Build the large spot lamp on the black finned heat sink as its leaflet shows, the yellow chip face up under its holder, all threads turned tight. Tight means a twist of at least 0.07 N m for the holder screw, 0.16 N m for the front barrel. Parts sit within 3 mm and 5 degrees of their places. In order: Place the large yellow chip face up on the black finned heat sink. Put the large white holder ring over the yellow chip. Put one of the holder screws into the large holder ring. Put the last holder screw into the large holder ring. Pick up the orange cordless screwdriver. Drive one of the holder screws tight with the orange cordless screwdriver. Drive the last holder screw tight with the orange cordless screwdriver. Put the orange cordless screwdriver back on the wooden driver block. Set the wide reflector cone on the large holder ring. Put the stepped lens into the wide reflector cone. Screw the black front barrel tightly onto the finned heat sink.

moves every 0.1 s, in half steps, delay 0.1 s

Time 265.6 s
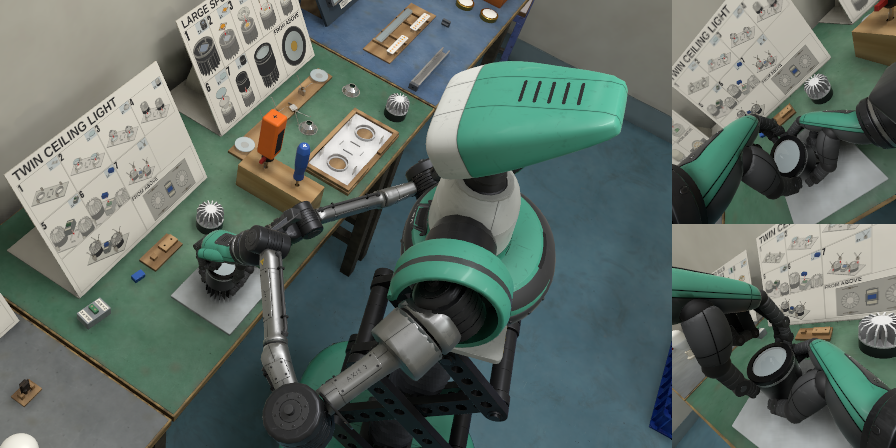C550 R497838482466553422408500540047t515514624i524576625m506577625r490543556l478542551e610818552 L498825482500600499575499433057t516490624i523417625m505418625r490460559l479460554e533780383

L502500499502602499500
L502500499502600499500r500499499l500499498
L502500499500602500500
L502498499499596498500
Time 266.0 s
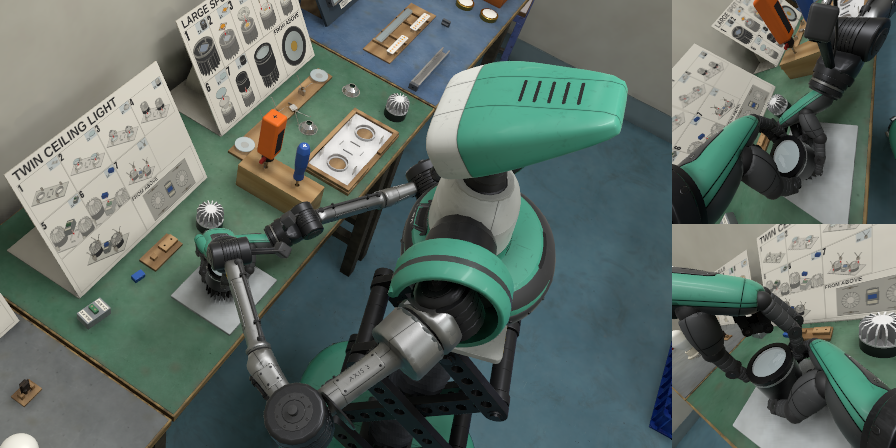C550 R497838482466553422408500540048t515514624i524576625m506577625r490543556l478542551e610818552 L498825482499600500513500401057t515490624i523416625m505418625r490459557l478459552e533774380

L502498499501562497500r499499499
hold
hold
L502498499497504499500
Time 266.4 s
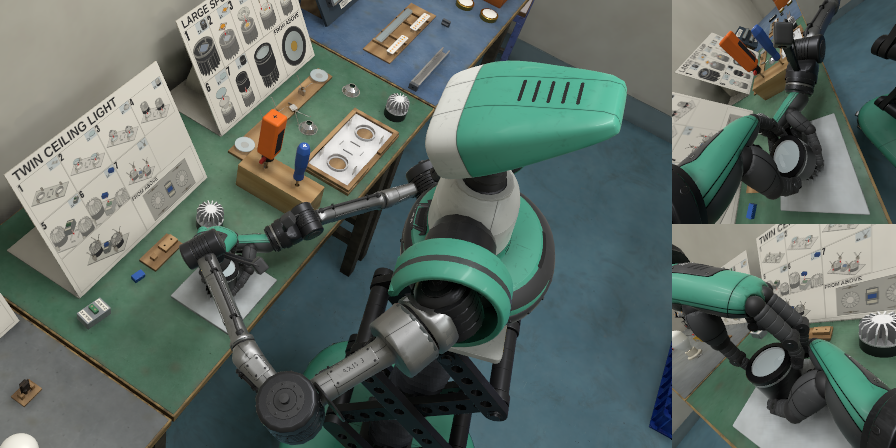C550 R497838482466553422408500540048t516514624i524576625m506577625r490543556l478542551e610818551 L498825482500600501478501402057t515490624i523416625m505418625r490458556l478458551e529775385

L502498499498516501500t500470495i499518498m501514497r500499500
L502498499498530501500t500468494i499519498m501515497
Rt503542487m500484497 L502498499500536500500
L502498499499538498500m501516496e482496528
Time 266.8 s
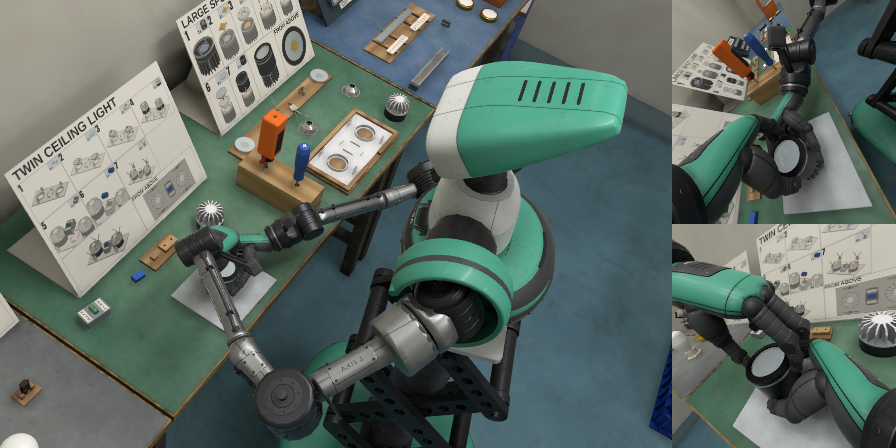C550 R497838482465552422408500540048t516514624i524576625m506577625r490543556l478542551e611818551 L498825482500600501466500406057t516489624i523417625m505418625r490457556l478458551e528775387

L502500499497538499500
L502500499498538501500
L504500499498538501500t498468493
L504498499497536499500
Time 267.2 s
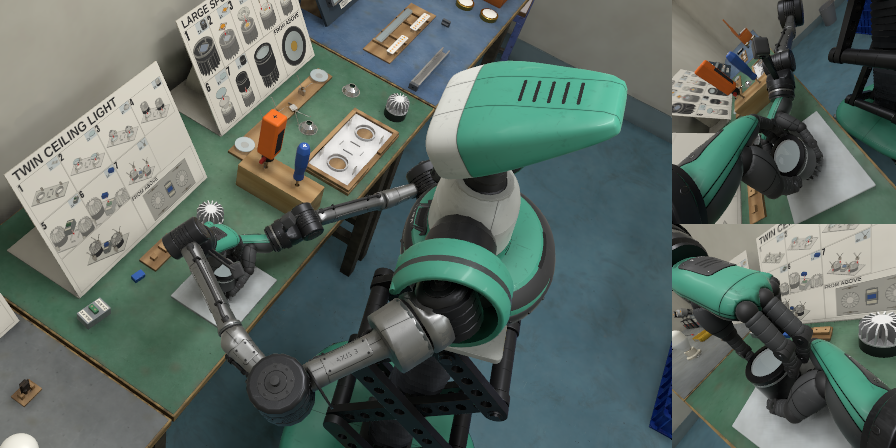C550 R497839482465553422409500540048t517514624i525576625m507577625r490543556l478542551e611818551 L498825482500600501444500417057t517489625i523416625m505419625r490457556l478458551e525775392

L503498497497524499500
hold
hold
L501500497500504500500
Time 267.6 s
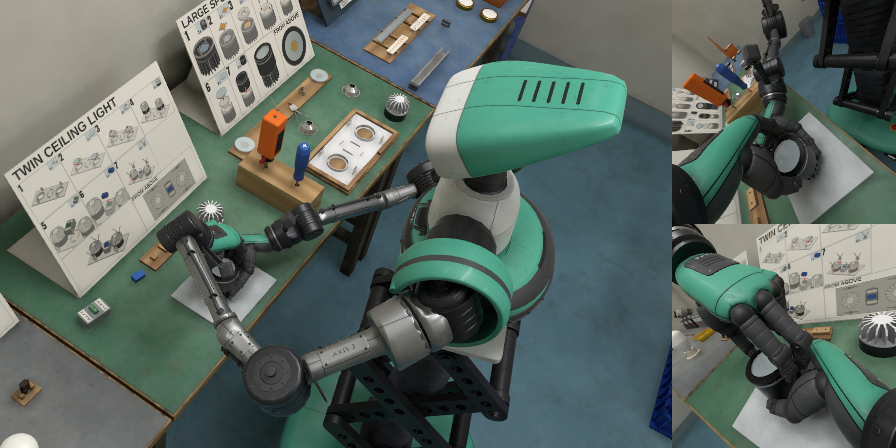C550 R497839482465553423409499541048t517514624i525576625m507577625r490543556l478542551e611818551 L498825482500600500434500425057t516489624i523416625m505418625r490457556l478458551e524775396

Lt496468493
hold
Lt497463491i499522496m501518495
L504498499497510499500t498460490i499524496m501520495
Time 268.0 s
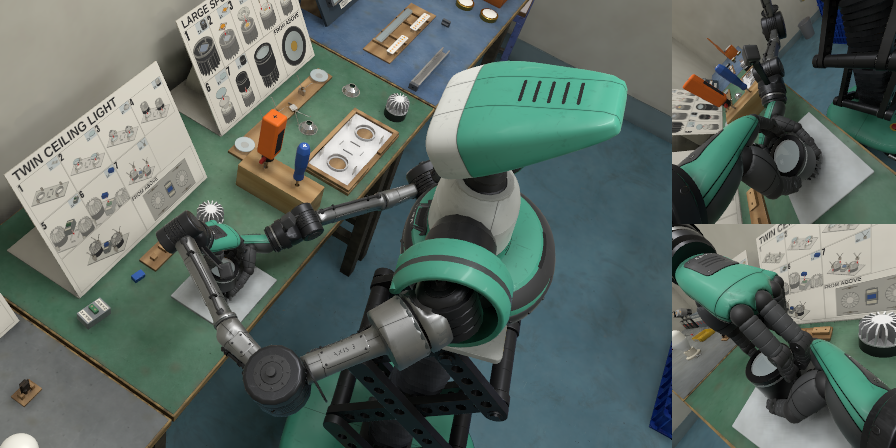C550 R497839482465553423409500541048t517514624i525576625m507577625r490543556l478542551e611818551 L498825482500600501433500425057t516489624i523416625m505418625r490457556l478458551e524775396

L504498499497518499500t498459489
Rt500542487i497479495 L502498499498522501500i499524496
L503498497500522500500
hold
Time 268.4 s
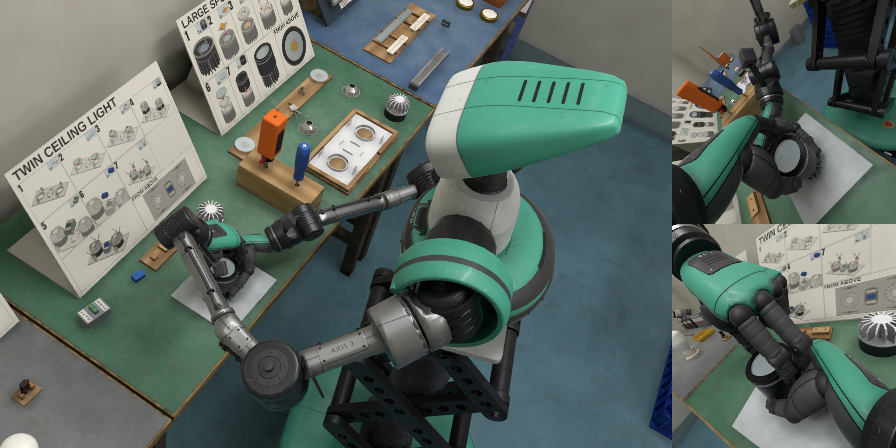C550 R497839482465553423409499541048t518513624i524575625m506577624r490543556l478542551e611818550 L498825483500600500427500432056t516489625i523417625m505419625r490457556l478458551e523775399

hold
L503500497497506499500
hold
hold
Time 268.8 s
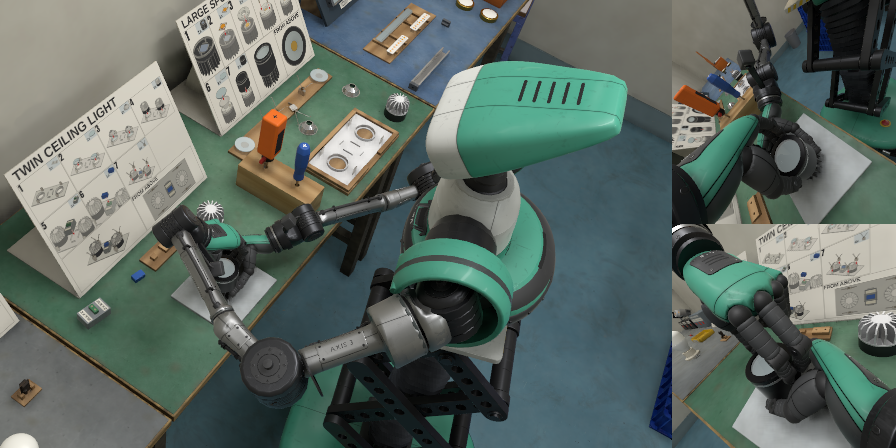C550 R497839481464553423409499541048t518513624i524575625m506577624r490543556l478542551e611818550 L498825483500600501425500434056t516489625i523417625m505419625r490457556l478458551e522775400

Lt496459488
Rt498533492i498484497m500489499 Lt497468493i500518497m501515496
Rt499511499i499495499m500496500 L503498497500502500500t498489499i500506500m501505499
Rt500499500i500501500m500501500 L503498497500500500500t500501500i500499500m500499500
Ri500501500 L503498497498500501500t500501500i500499500m500499500
Rt500500499i500502500m500502500 L503500497497500499500t500501500i500499500m500499500
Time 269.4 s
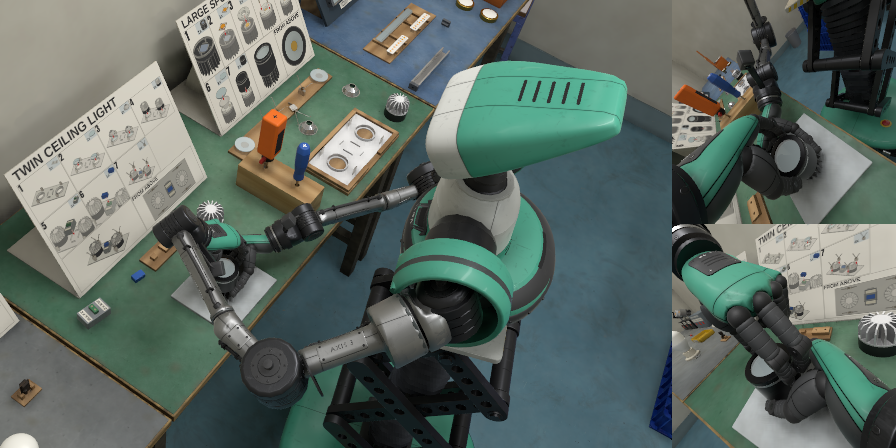C550 R497839482465553423409499541051t518511624i524576625m506577625r490543556l478542551e611818550 L498825483500600501425500433059t516490625i523415625m505418625r490457556l478458551e523775399

Rt500500499i500502500m500502500 Lt500502500i500498500m500498500
Rt499496500i500506500m500506500r500499501l500499501 Lt500506500i500495500m500495500r500501501l500501501
Rt498492500i500511500m500511500r500499502l500500503 Lt500510500i500489500m501489500r500500503
Rt497488500i500515500m500515500r500498506l501498505 L500496500t500510500i501489500m502488500r500502506l501502505
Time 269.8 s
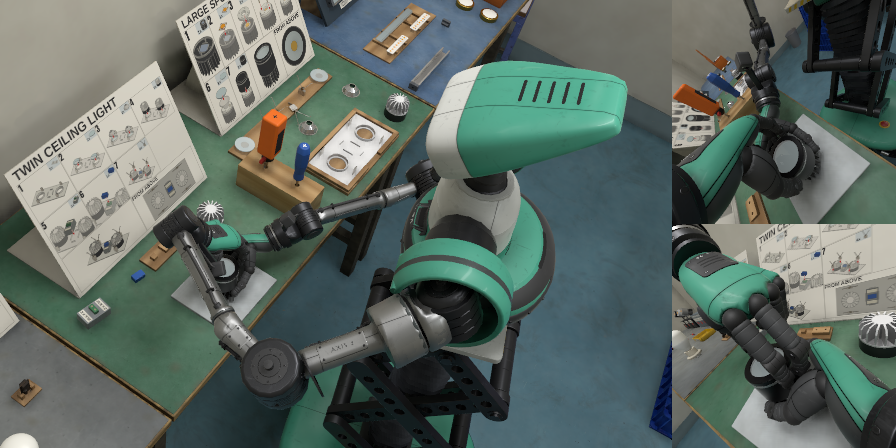C550 R497839482466553422408500540057t518508624i524580625m506581625r490543556l478542551e610818552 L498825482500600500426500433065t516494625i523412625m505415626r490457556l478459551e523775399

Rm500510500r500499504l500499503 L501488502500502500500t499505500r500501503l501501504
Rt498495500i500505500r500497504l501498505 L503474501i501493499r500503504l501502504
Rr500498503 L502458499500494500500i501493499m501496499r500502503l500500504
Rm500500501r500499503 L501446496500482500500i501493499r500501503
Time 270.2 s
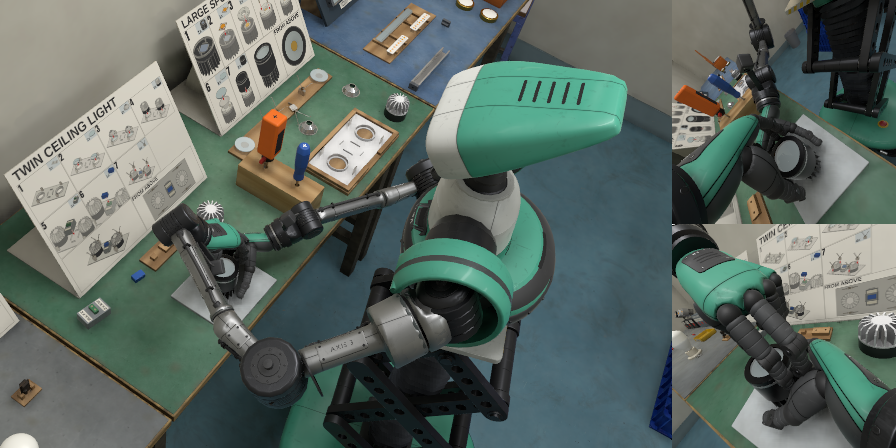C550 R497838482466553422408500540083t515496624i524594625m506594625r490540561l478540556e610818552 L498823482500600500425500434083t515502625i523405626m506404626r490459562l479461556e522775399

R502494506t500502501 L496444489500462500500i500498499m500501500r500500502l500500502e510476456
R507486514t500503500r500501501l500500501 L493444481500446500500i500504500m500502500l501500501e519474440
R512476527t501503500r500501501 L493446475500438500500i500506500r500499502e525474433
R518466538r500501501 L492448473502436499500e528474437
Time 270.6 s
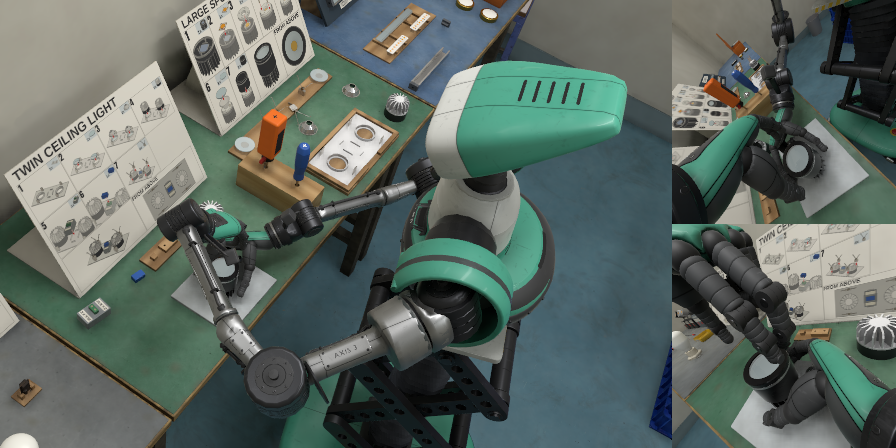C550 R498837483466553422408500540082t514497624i524594625m506594626r491539564l479539559e610817553 L497812480500600499443499418085t515502625i524401625m507403625r490460565l478461559e524770392

R523458551r499501501 L489452470502436499500
R524454555 L485458465500436500500
R522460547r500500501e515472554 L483462459500436500500
R517470534e509476543 L482466457500438500500
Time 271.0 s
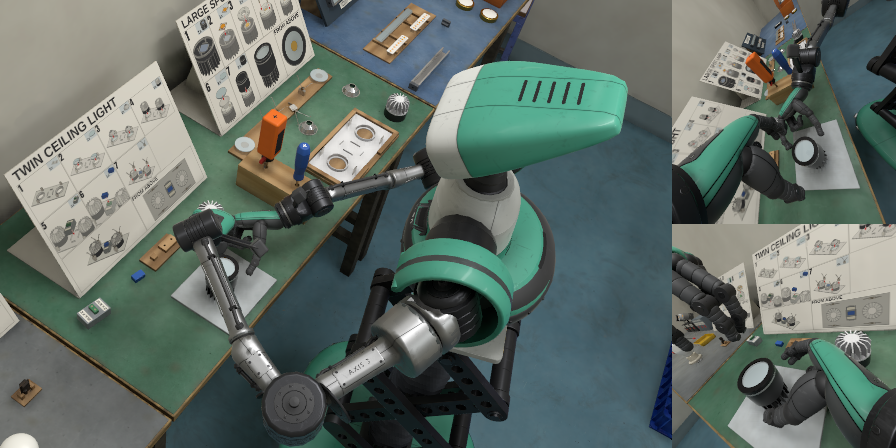C550 R502829493466553422408500540080t515499624i524594625m506594626r490540565l479539560e614813563 L495802474500600500485500401083t515502625i524405625m507404625r490459566l479461559e530765379

R508484516 L485474465500448500500
R502494506 L489480474500462500500
L493488486500480500500
hold
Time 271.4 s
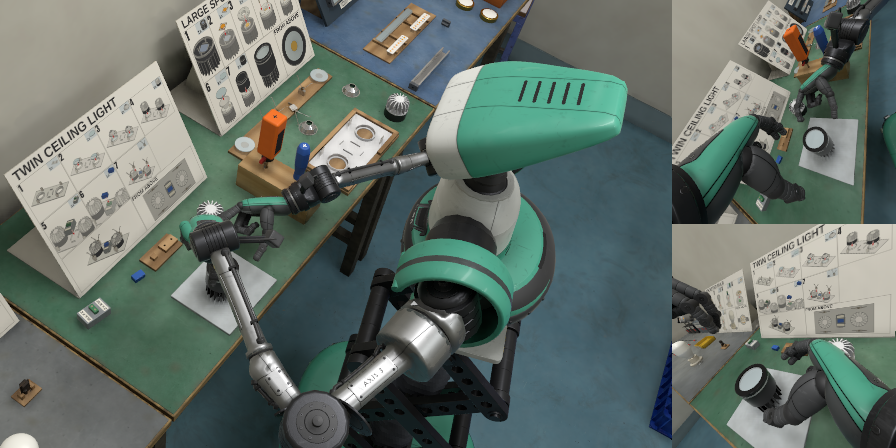C550 R504825497466553422408500540080t515499624i524594625m506594626r490540566l479539560e616810569 L491797467500600500522500402083t515502625i524405625m507404625r490459566l479461559e536761371

hold
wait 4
Ri500501500m500499500
Rt500497500i498504500m499487497
Rt500493500i495508500m499463483
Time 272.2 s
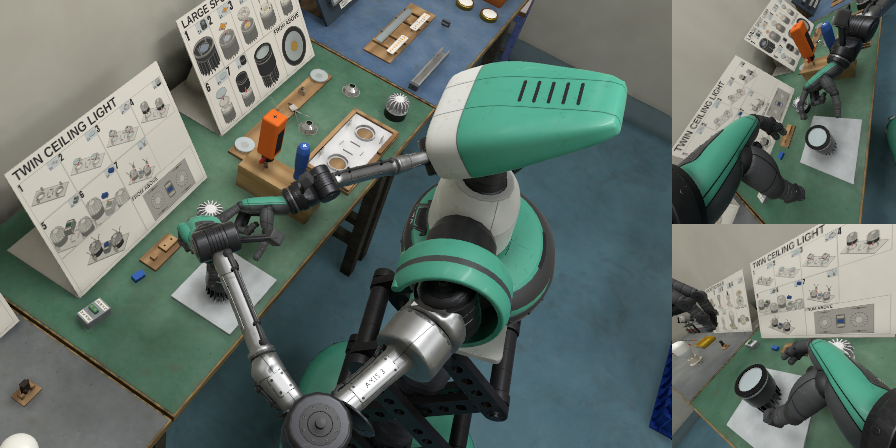C550 R504825498466553422408500540080t515499624i524594625m506594626r490540566l479539560e616810569 L491796466500600500525500403083t515502625i524405625m507404625r490459566l479461559e536760370

Rt500490499i493509499m500456464
Rt500492499i494507498m501466459
Ri496503499m501486471
hold
